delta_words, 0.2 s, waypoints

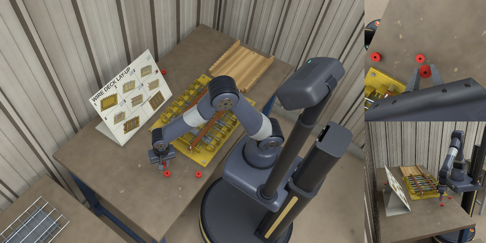R -87 1296 682, 0 100 0, -95 0 -30, 29. Base. Camera 2220, 0 81 58, 100 0 0

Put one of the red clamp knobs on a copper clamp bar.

R right 2 up 6 away 65 ccw 15 close 28 B500500500
